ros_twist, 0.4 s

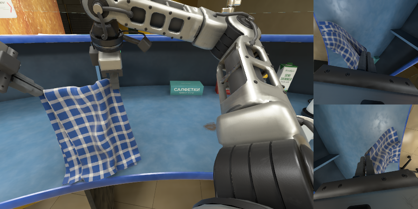R 429 -331 269, 32 -27 -91, -70 58 -42, 4. L 559 -173 269, 20 -61 -76, 62 -52 58, 2. Camera 93 -74 408, 52 -72 -46, -81 -58 0

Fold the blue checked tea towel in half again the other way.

right_twist: {linear: {x: 0.000, y: 0.000, z: 0.000}, angular: {x: 0.00, y: 0.00, z: 0.00}}
right_gripper: {position: 0.006}
left_twist: {linear: {x: 0.004, y: -0.001, z: 0.001}, angular: {x: -0.01, y: -0.01, z: -0.01}}
left_gripper: {position: 0.000}
